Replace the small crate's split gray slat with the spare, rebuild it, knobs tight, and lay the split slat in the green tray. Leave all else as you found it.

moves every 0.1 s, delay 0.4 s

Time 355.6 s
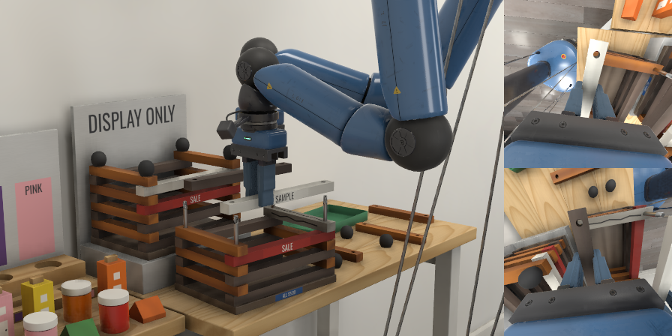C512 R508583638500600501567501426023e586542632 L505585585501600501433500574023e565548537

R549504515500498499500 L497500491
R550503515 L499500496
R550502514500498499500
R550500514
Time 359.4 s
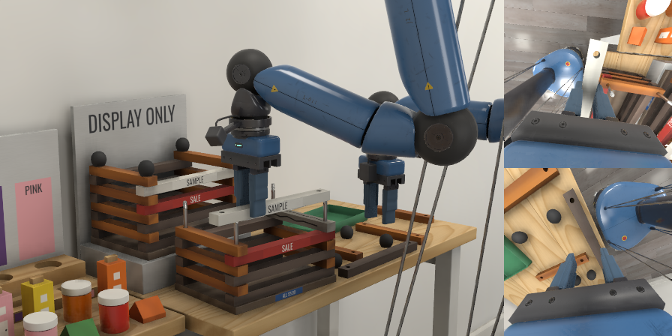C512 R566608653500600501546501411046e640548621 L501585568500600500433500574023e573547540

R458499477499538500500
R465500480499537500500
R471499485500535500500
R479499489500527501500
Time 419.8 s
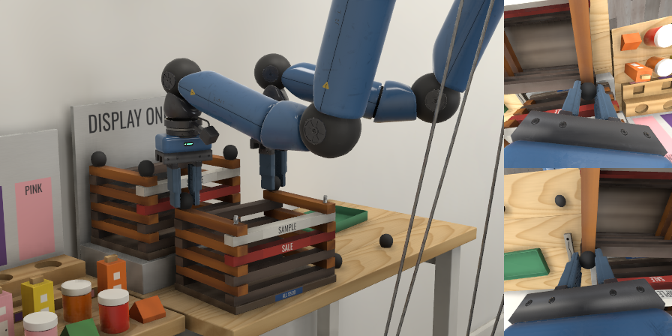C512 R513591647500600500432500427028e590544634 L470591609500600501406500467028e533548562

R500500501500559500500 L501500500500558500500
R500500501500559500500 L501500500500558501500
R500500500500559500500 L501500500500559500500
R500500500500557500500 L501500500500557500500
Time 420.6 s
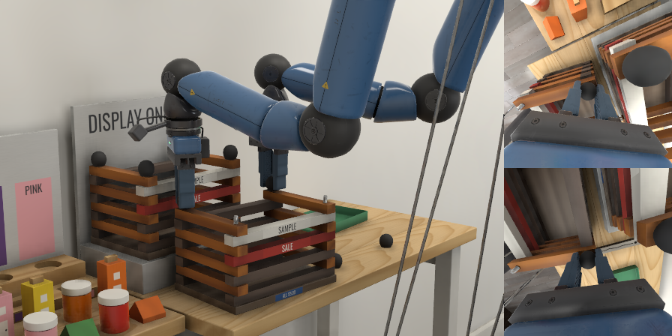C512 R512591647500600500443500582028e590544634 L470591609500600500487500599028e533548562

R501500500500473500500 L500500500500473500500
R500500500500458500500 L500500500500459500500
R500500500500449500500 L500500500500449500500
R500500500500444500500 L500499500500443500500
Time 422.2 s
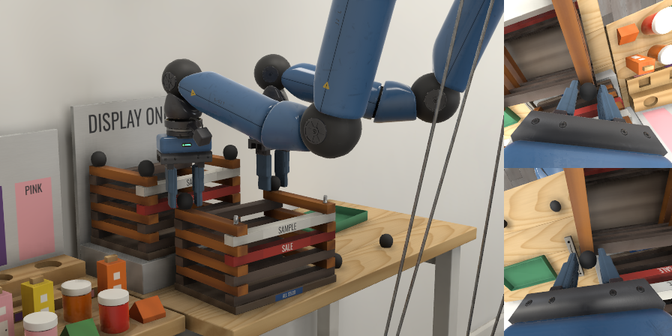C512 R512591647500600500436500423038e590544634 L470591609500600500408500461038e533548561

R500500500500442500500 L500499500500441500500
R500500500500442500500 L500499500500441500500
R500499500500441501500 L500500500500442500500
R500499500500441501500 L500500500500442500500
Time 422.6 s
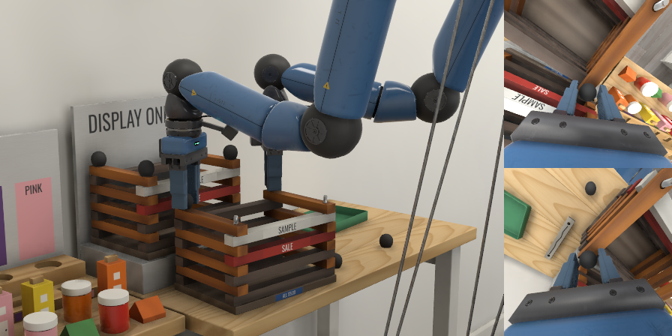C512 R512591647500600500521500402038e590544634 L471591609499600500473500404038e533548561

R500500500501441500500 L500500500500441500500
R500500499501441500500 L500500500501441500500
R500500499500441500500 L500499500500441500500
R500500500500442500500 L500499500500442500500
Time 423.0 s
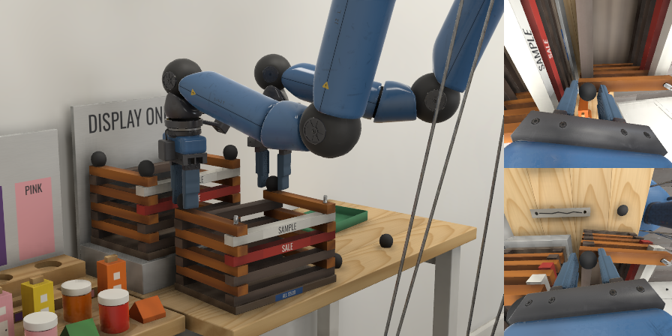C512 R512591647500600500589500455038e591544634 L470591609500600499558500418038e533548562

R500500500500447500500 L500500500500446500500
R500499500500453500462 L501500500500453500462
R500499500500466500500 L501500500500466500500
R500500500500480500500 L500500500500480500500
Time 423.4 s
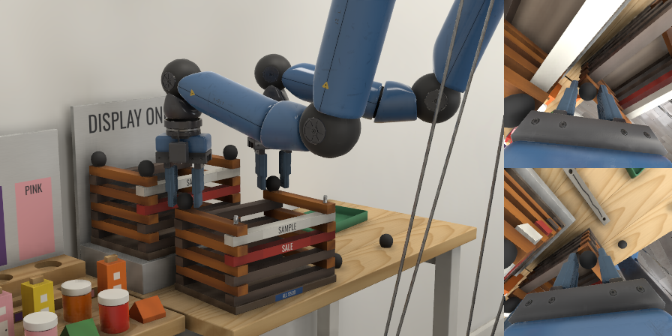C512 R512591647500600500591500541038e591544634 L470591609500600500600500494038e533548562

R501500500500491500500 L500500500500491500500
hold
hold
hold
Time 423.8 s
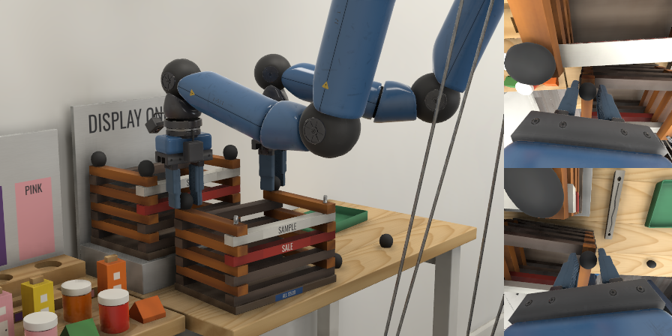C512 R512591647500600500548500588038e590544634 L471591609501600500583500556035e533548562

hold
R500500500500515500500 L500500500500515500500
R500500500499531500500 L500500500500531500500
R500500500500544500500 L500500500500544500500
R500500500500553500500 L500500500500554500500
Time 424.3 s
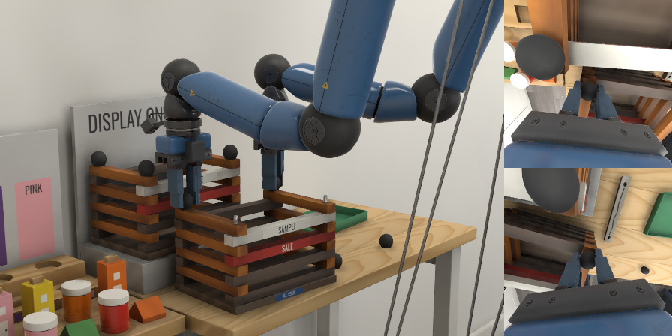C512 R512591647500600500536500593028e590544634 L470591609501600500575500566028e533548562

R500500499500558500500 L501500500500558500500
R500500499500559500500 L501500500500558500500
R500500499500558500500 L501500500500558500500
R500500499500558500500 L501500500500559500500
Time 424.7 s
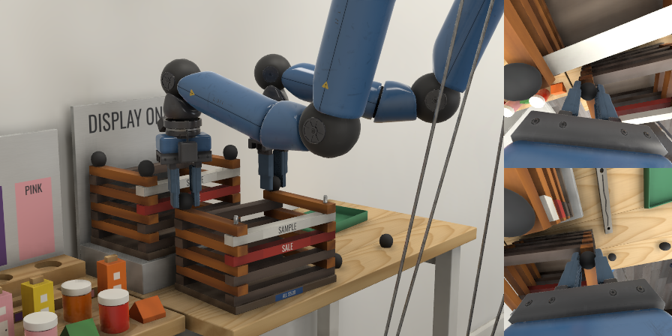C512 R512591647500600500578500563028e590544634 L470591609500600500598500520028e533548562

R500500499500558500500 L501500500501559500500
R500500499500559500500 L501500500501559500500
R499500499500559500500 L501500500500558500500
R499500500500558500500 L501500500500558500500
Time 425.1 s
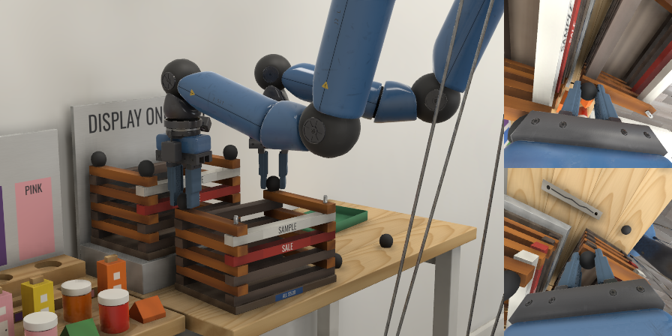C512 R513591647500600500599500490028e591544634 L470591609500600499584500445028e533548562

R499500500500558500500 L501500500500559500500
R499500500500558500500 L501500499500558500500
R499500500500559500500 L501500499500558500500
R499500500500559500500 L501500499500558499500
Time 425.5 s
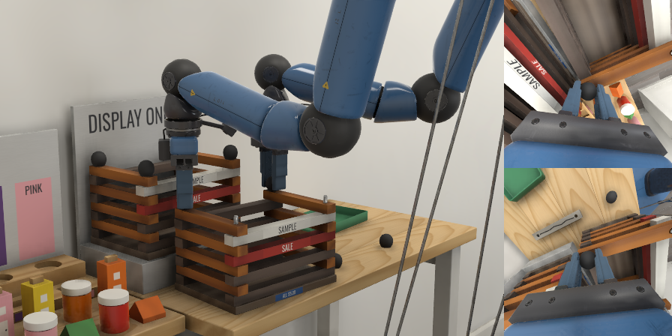C512 R513592647500600500545500411028e591544634 L470591609500600500499500400028e533548562

R499500500500558500500 L501500499500558500500
R499500500500558500500 L501500499500559500500
R499500501500558500500 L501500499499559500500
R499500501500559500500 L501500499499558500500
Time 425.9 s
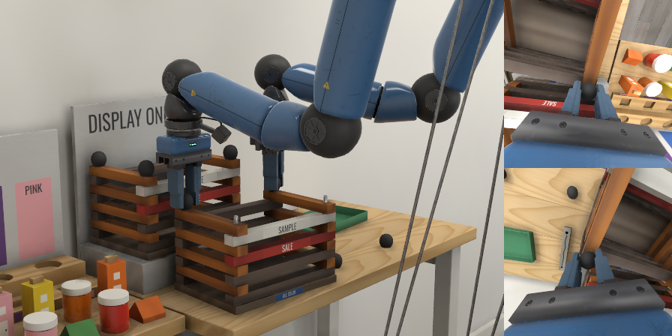C512 R513592647500600500459500409028e590544634 L470591609499600500422500437028e533548561

R500500501501559500500 L501500499499558500500
R500500501501558500500 L501500499500558500500
R500500501500558500500 L500500499500558500500
R500500501500559500500 L500500499500558500500
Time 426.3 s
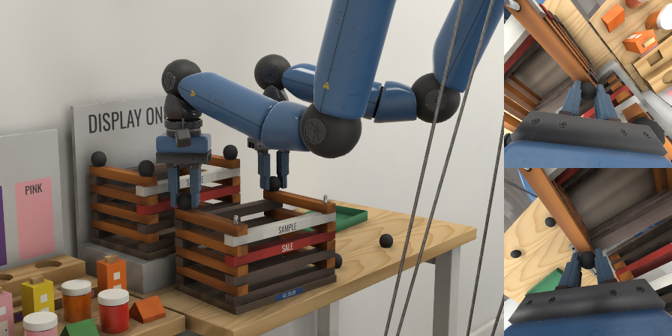C512 R513592646500600499404500473028e590544634 L470591609500600501402500522028e533548561

R500500500500559500500 L500500499500559500500
R500500500500557500500 L500500499500557500500
R500500500500548500500 L500500499500549500500
R500500500500536500510 L500500500500536500510
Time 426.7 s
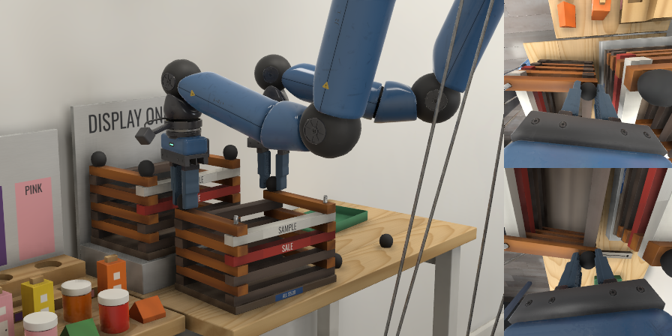C512 R512592646500600500419500558028e591544634 L470591609500600501455500589028e533548561

R501500500500515500500 L500500500500514500500
R501500500500493500500 L500500500500493500500
R501500500500473500500 L500500500500474500500
R501500500500459500500 L500500500500459500500
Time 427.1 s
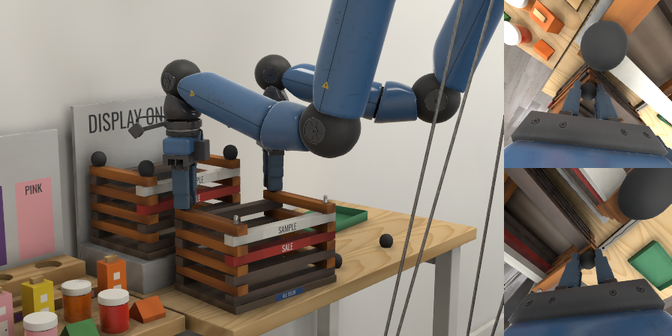C512 R512592647500600500483500599028e591544634 L470591609501600500531500595028e533548562

R500500500500449500500 L501500500500449500500
R500500500500443500500 L501499500500444500500
R500499500500442500500 L500499500500442500500
R500499500500442500500 L500500500499441500500
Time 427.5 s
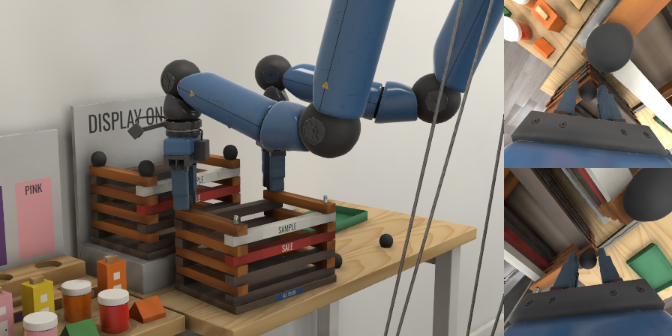C512 R513592647500600500464500593038e591544634 L470592609501600500512500599038e533548562

R500500500500441500500 L500500499499441500500
R500500500500441500500 L500500500500441500500
R500500500500441500500 L500500500500441500500
R500499500500442500500 L500500500500442500500
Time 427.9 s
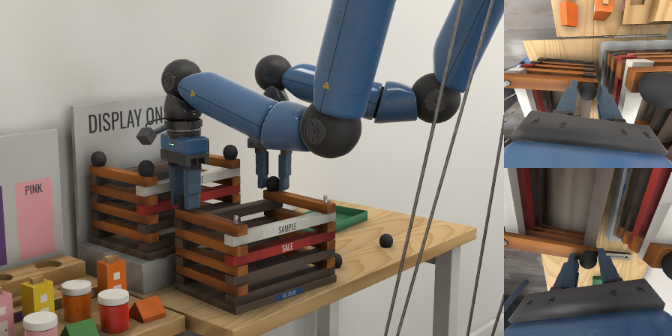C512 R513592647500600500406500535038e591544634 L470591609500600501433500574038e533548561

R500499500500442500500 L500499500500442500500
R500500500500441500500 L500499500500441500500
R500500500500441500500 L500500500500441500500
R500500500500442500500 L500500500500442500500
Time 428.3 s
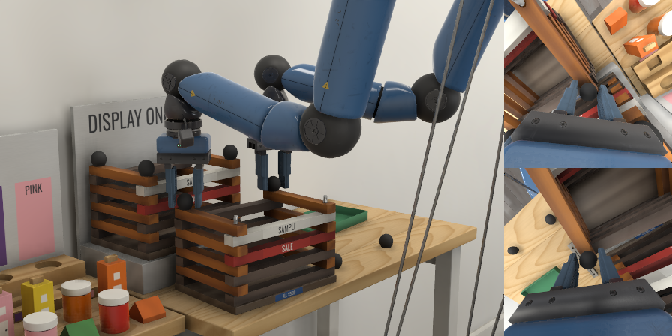C512 R513592647500600500414500448038e590544634 L470592609500600500400500494038e533548561

R500500500500442500500 L501500500500442500500
R500500500500441501500 L501500500500441500500
R500499500500441501500 L500500499500441500500
R501499500501442500500 L500499499500442500500
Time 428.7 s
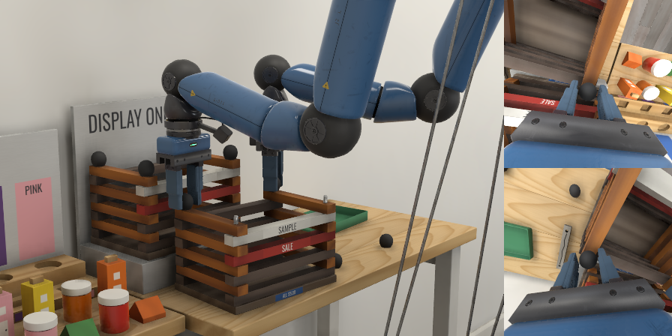C512 R512592647500600500475500403038e590544634 L470592609500600500433500425038e533548562

R500500499501447500500 L500499500500447500500
R500500499500453500462 L500500500500453500462
R500500500500466500500 L500500500500466500500
R500500500500480500500 L500500500500480500500
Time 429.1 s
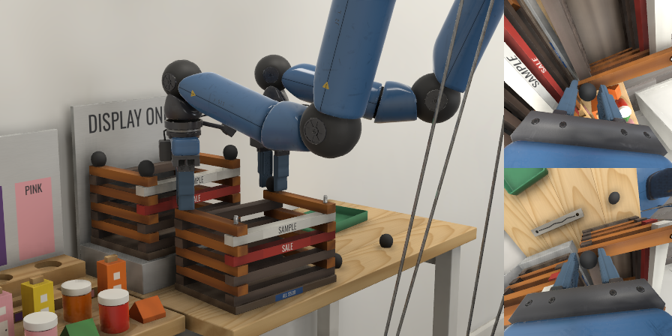C512 R512592647500600500569500427038e591544634 L470592609500600500527500404038e533548562

R500500500500491500500 L500499500500491500500
hold
hold
hold
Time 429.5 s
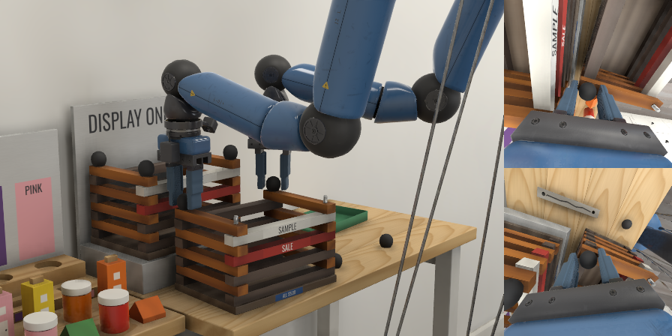C512 R512592647500600500598500480038e591544634 L470592609500600500577500437038e533548562

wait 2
R500499500500515500500 L501500500500515500500
R500499500500531500500 L501500500500531500500
R500499500500544500500 L501500500500544500500
R500499500500553500500 L501500500500553500500
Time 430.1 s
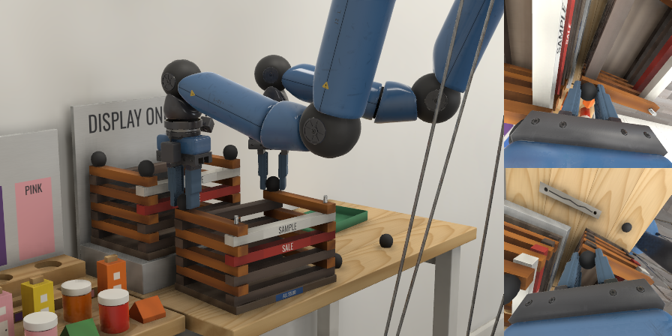C512 R512592647500600500599500484028e591544634 L470592609500600500580500441028e533548562

R500499500500557500500 L500500500500557500500
R500499500500558500500 L500500500500558500500
R500499500500558500500 L500500500500558500500
R500499500500558500500 L501500500500558500500
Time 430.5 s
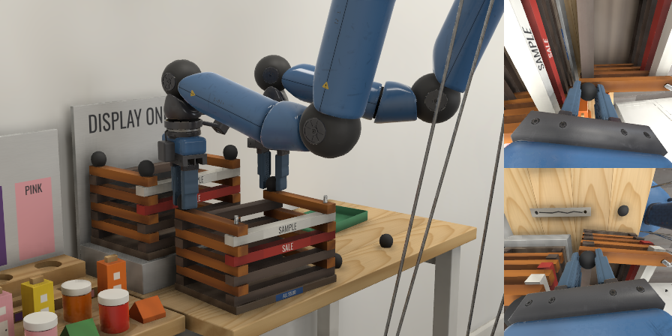C512 R512592647500600500578500437028e591544634 L470592609500600500540500408028e533548562

R500499500500559500500 L501500500500559500500
R500499500500559500500 L501500500500559500500
R500500500500558500500 L501500500500558500500
R500500500500558500500 L501500500500558500500
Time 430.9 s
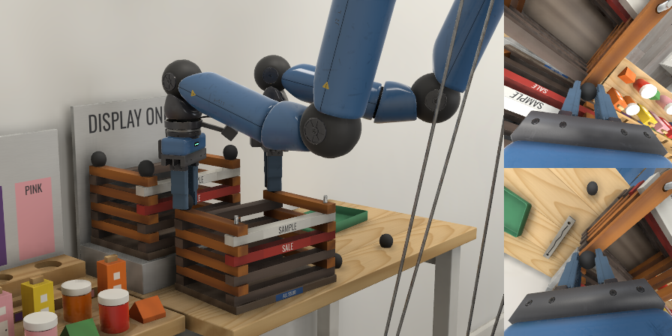C512 R512592647500600500502500400028e590544634 L470592609500600500455500411028e533548562

R500500500500559500500 L501500500500559500500
R500500500500559500500 L501500500500558500500
R500500500500559500500 L501500500500558500500
R500500500500559500500 L501500500500559500500
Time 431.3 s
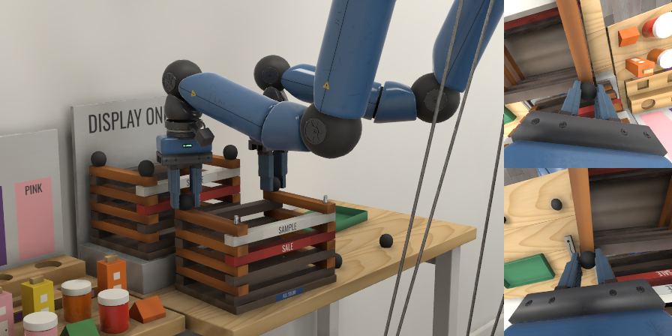C512 R512592647500600500424500435028e590544634 L470592609499600500402499478028e533548561

R500500500500558500500 L501500500500559500500
R500500500500559500500 L501500500500559500500
R500500500500559500500 L501500500500559500500
R500500500500558500500 L500500500500557500500
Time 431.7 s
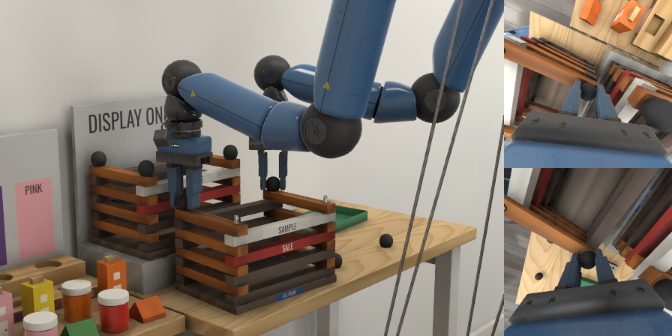C512 R512592647500600500402500518028e590544634 L470592609500600500421500561028e533548561

R500500500500550500500 L500500500500549500500
R500500500500538500500 L500500500500538500500
R500500500500522500500 L500500500500522500500
hold
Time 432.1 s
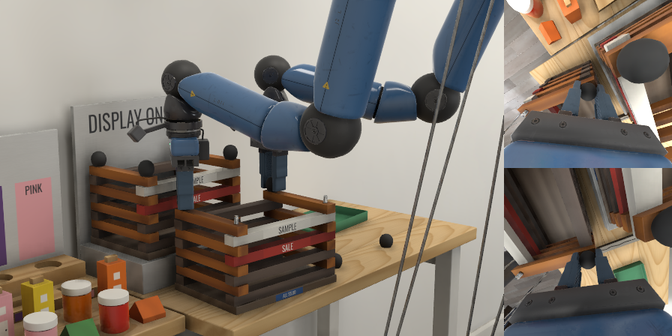C512 R513592647500600500450500587028e590544634 L470592609500600500497500600028e533548561

hold
hold
hold
hold
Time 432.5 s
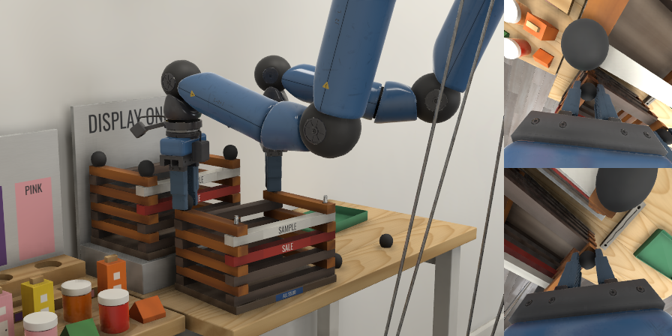C512 R513592647500600500494500600028e591544634 L470592609500600500541500591028e533548562

L500501500
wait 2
L500501500500495500510
R500500500500501500500 L500501500500488500500
L500501500500477500500
L500501500500465500500
L500500500500457500500
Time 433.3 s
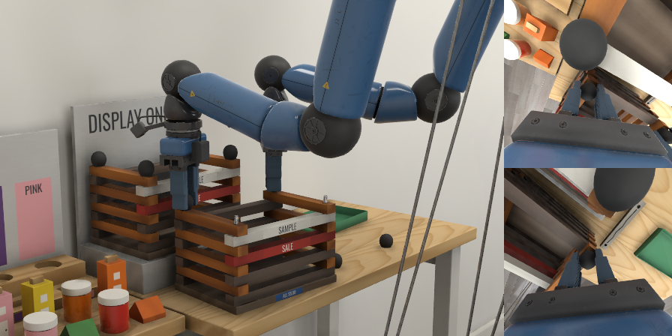C512 R513592647500600500495500600028e591544634 L470592609500600500542500591028e533548562

L500499500500452500500
L500499500500451500500
L500499500500451500500
L500500500500451500500
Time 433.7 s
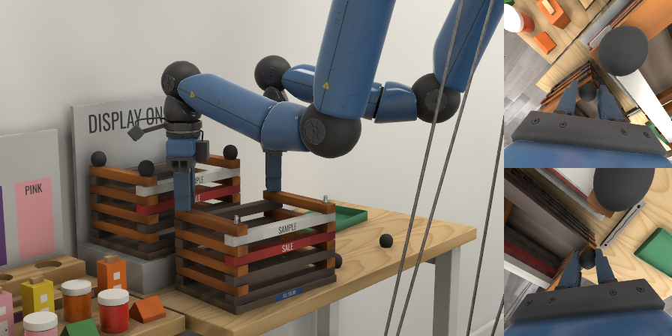C512 R513592647500600500495500600028e591544634 L470592609500600500500500600038e533548561

L500500500500451500500
L501500500500454500500
L501499500500461500462
L500499500500472500500
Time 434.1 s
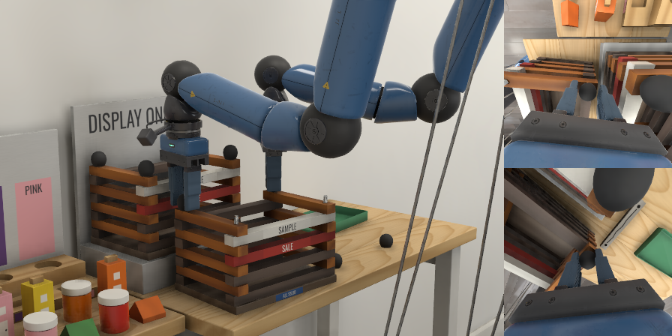C512 R513592647500600500495500600028e591544634 L470592609500600500433500574038e533548561

L500500500500483500500
hold
L500500500500500499500
L500500500500502499500
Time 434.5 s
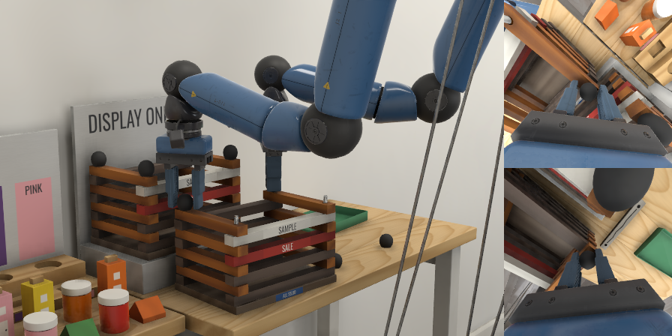C512 R513592647500600500495500600028e591544634 L471592609500600500402499519038e533548561

L500500500500504500500
L500500500500513500500
L500500500500525500500
L500500500500536500500
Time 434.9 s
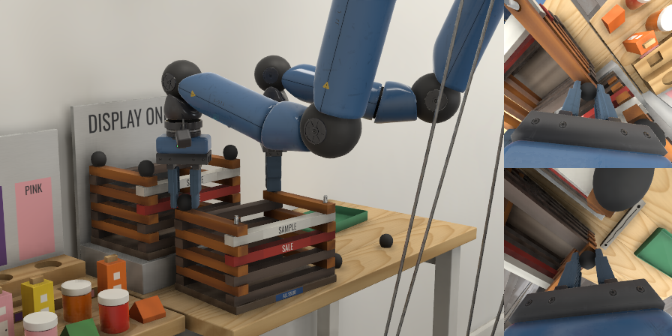C512 R513592647500600500495500600028e591544634 L470592609500600500401500510028e533548561

L500500500500544500500
L500500500500547500500
L500500500500546500500
L500500500500540500500
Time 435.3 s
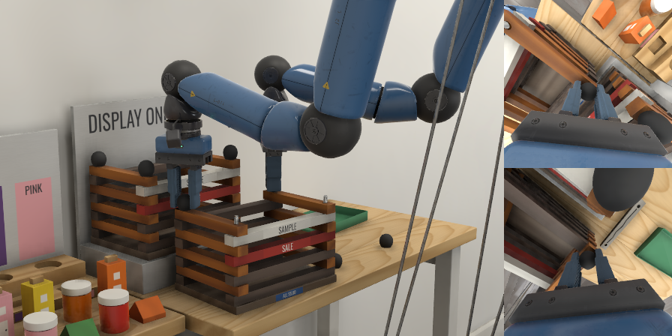C512 R513592647500600500495500600028e591544634 L470592609500600500407500536028e533548561

L500500500500531500500
L500500500500519500500
hold
hold
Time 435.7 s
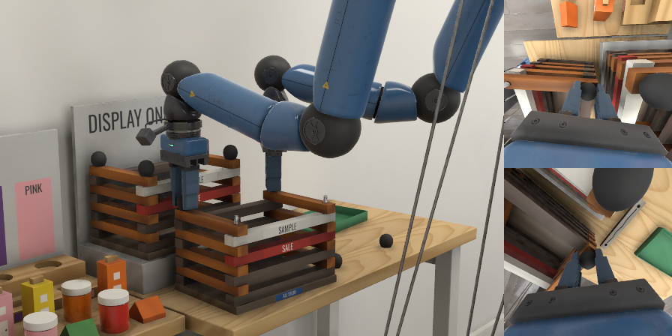C512 R513592647500600500495500600028e591544634 L470592609500600500448500586028e533548562

R500500500500500500517 L500500500500501500517
hold
hold
hold
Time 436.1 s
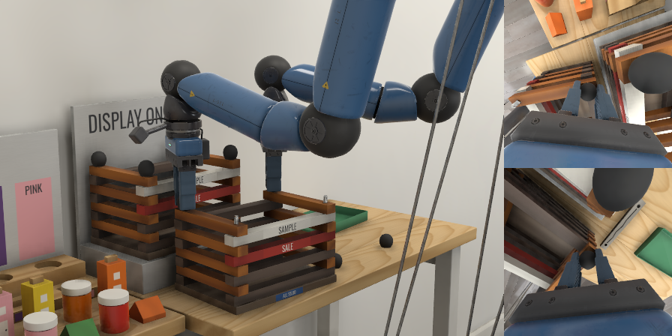C512 R513592647500600500495500600028e591544634 L470592609500600500468500595029e533548562

hold
R500499500
R500498500 L501498500
R500492500 L501492500
R500485500 L500486500
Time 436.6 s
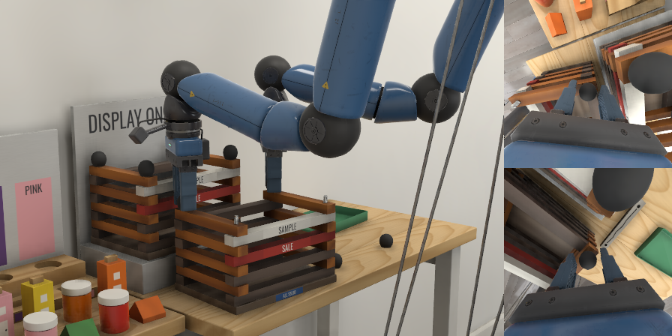C512 R513592647500600500495500600045e591544634 L470592609500600500469500595046e533548562

R500477500 L500481500
R501473500500499500500 L501480500500499500500
R507480503500492500500 L507487503500494500500
R515490507500484500500 L515495507500487500500
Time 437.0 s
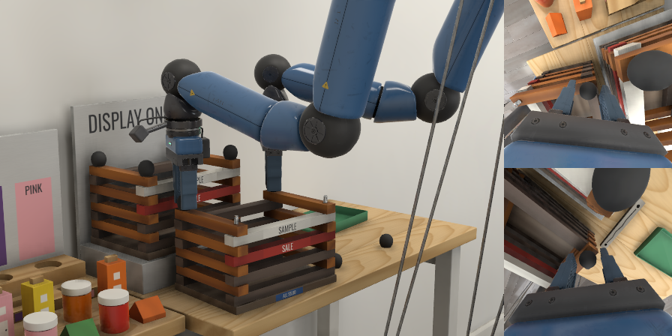C512 R512591647500600500495500600045e590544634 L471590609500600500469500595046e533548562

R528498513500472500500 L528498512500478500500
R539503518500462500500 L539499517500470500500
R545506521500457500500 L546501520500467500500
R547508522500456500500 L548502521500465500500
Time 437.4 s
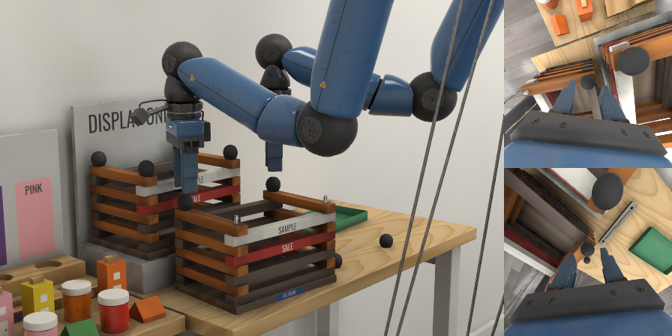C512 R514581647500600500490500600045e590544634 L472583609500600500465500594046e532547563

R547510522500456500500 L548502521500465500500
R547515522501455499500 L547501520500465499500
R546529523501455499500 L547501520501464499500
R546543522501455500500 L547501521501464499500
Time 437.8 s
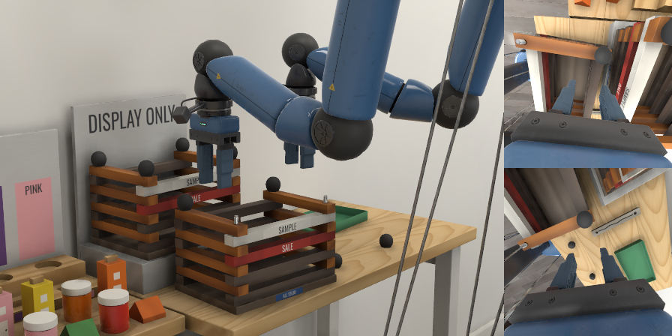C512 R529582655500600499442500581045e602548634 L487583616500600500431500572046e539549561

R545549521500456500500 L546500521500466500500
R543550520500457500500 L546499521500467500500
R538547519501457500500 L545501520500466499500
R532541516501458500500 L542504520500465499500
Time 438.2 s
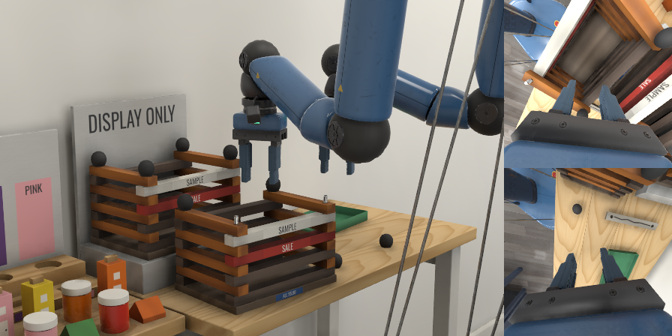C512 R550590665500600500404500527045e619550630 L508584625499600500403499526046e545550558

R524532512501464500500 L536517517501465499500
R516523508501473500500 L530532514501467499500
R509513504501483499500 L522543510500474499500
R504505502501493499500 L515549507500481500500
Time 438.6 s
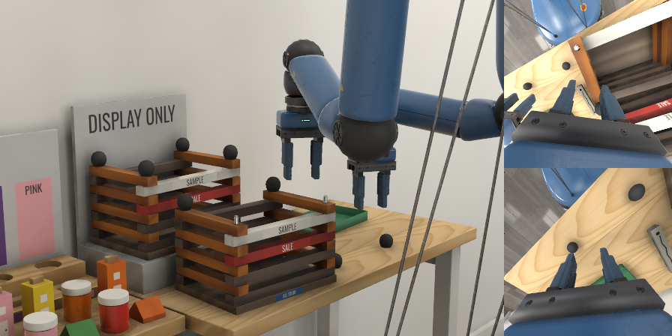C512 R568611673500600499408499462045e630550623 L528584634499600500403499475046e547549561

R501502501501498500500 L508550504501489500500
L502547502
L500539500
L499530500
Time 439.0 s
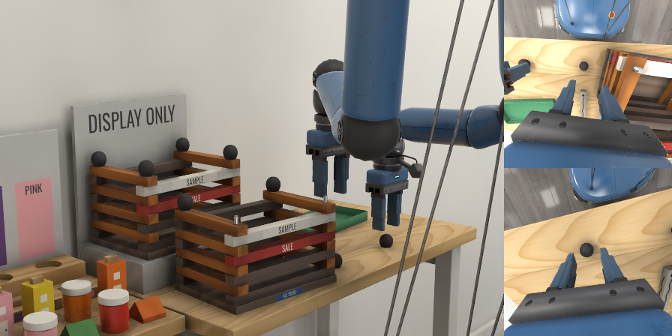C512 R576622677500600500431500427045e630549620 L542596641500600499425499433046e549549562

L499519500
L500510500
hold
hold
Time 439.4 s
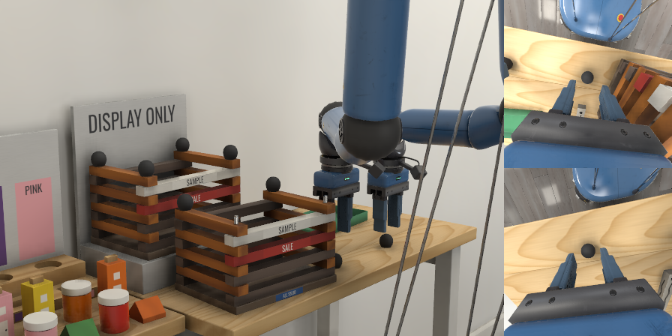C512 R577622677500600500433500426045e631549620 L544616642499600500432499426046e549549562

L500500500
hold
hold
R500502500 L500502501
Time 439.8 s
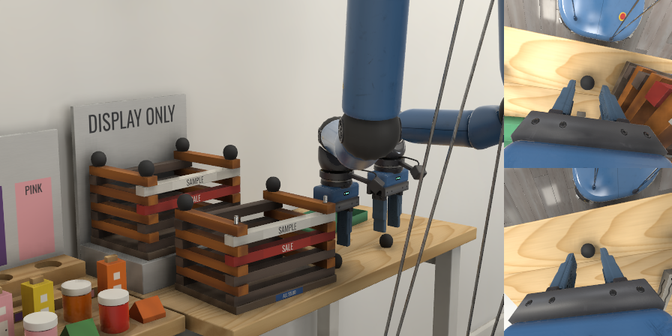C512 R577622677500600501433501426045e631549620 L544622642500600500432500427046e549549563

R500506500 L500506501
R500512501 L500512501
R500516501 L500516500
R500515500 L500515500
R500513500500500500460 L500513500500499500460
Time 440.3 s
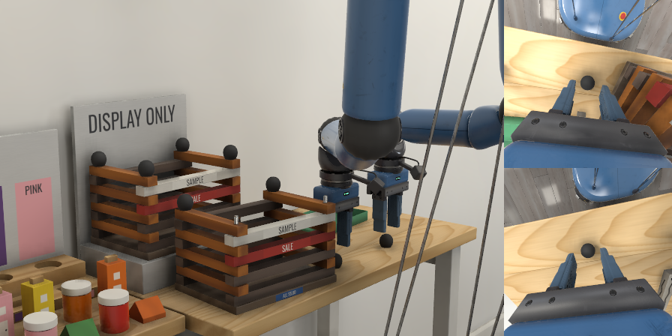C512 R577623677500600501433501426045e631549620 L544623642500600500432500427046e549549563

R500509500500500500460 L500509500500499500460
R500504500500500500460 L500504500500500500460
R500501500500500500460 L500501500
R500500500500500500471 L500500500500500500460
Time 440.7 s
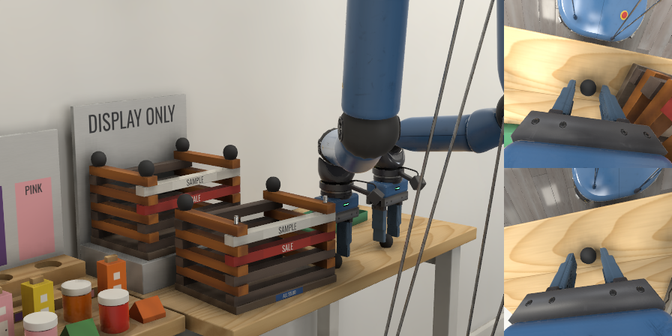C512 R577629678500600500433501426045e629550621 L544629642500600500432500427046e549549565

L500500500500500500471
hold
hold
hold
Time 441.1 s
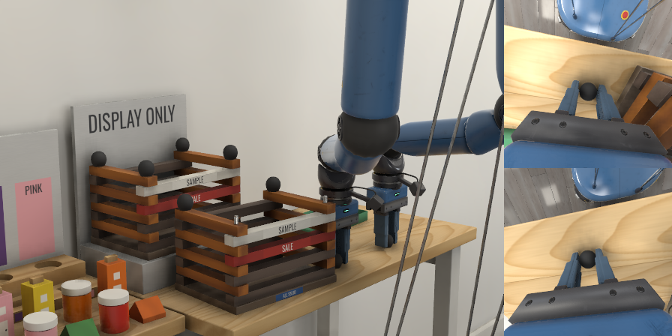C512 R577631678500600500433501426029e629550622 L544631642500600500433500426029e549549566

hold
L500493500
L500483500
L500469500
R500499500 L500458500
R500493500 L500451499
R500483499500498500500 L499449499500499500500
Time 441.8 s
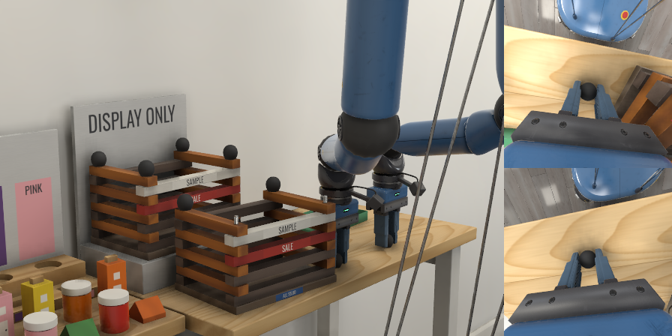C512 R577631678500600500433500426028e629550622 L544630642500600500433500426028e549549566

R497469494500491500500 L495448494500492500500
R492458488500480500500 L490449487499483500500
R485452478500465500500 L481454476499470500500
R479449469500452500500 L473462467499459500500
